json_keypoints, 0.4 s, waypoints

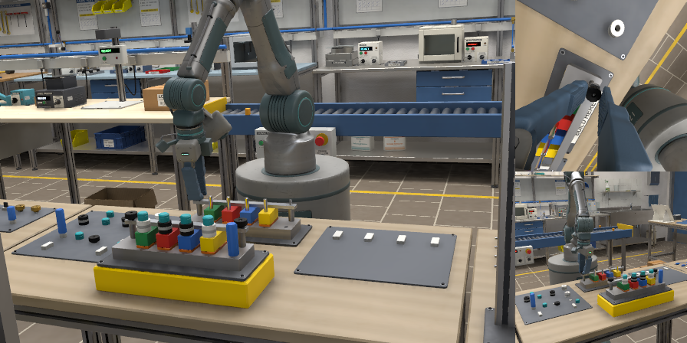R 387 -173 83, -16 0 -99, -99 -1 16, 23. Base. Camera 1765 273 496, -95 -20 -25, -19 98 -6
{"arm": {"points": [406.3, -173.1, 201.4, 408.1, -173.2, 79.5, 365.3, -173.6, 86.6]}, "base": [0.0, 0.0, 0.000]}

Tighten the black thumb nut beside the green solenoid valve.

{"arm": {"points": [402.6, -178.8, 201.3, 400.9, -176.9, 80.2, 381.2, -150.9, 85.4]}, "base": [-0.1, 0.0, 0.000]}
